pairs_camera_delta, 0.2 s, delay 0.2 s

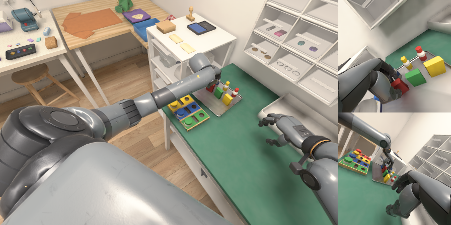R 355 72 524, -5 27 96, -13 -96 26, 44, tips 17 17 124, 26 77 125, 6 77 125, -15 77 121. L 226 -154 772, 9 50 86, -71 64 -29, 26, tips 17 -25 123, 25 -68 125, 6 -68 124, -13 -40 67. Base. Camera 610, 0 -56 -83

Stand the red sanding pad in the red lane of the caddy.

R: thumb thumb_x=+0 thumb_y=+0 thumb_z=+0 index index_x=+0 index_y=-1 index_z=+0 middle middle_x=+0 middle_y=+0 middle_z=+0 ring ring_x=+0 ring_y=-1 ring_z=+0 | L: position x=+0 y=+0 z=+0 grip=-13 thumb thumb_x=+0 thumb_y=-6 thumb_z=+0 index index_x=-1 index_y=+9 index_z=+0 middle middle_x=+0 middle_y=+9 middle_z=+0 ring ring_x=+0 ring_y=+0 ring_z=+0 | base forward=+0 left=+0 turn_left=+0.0
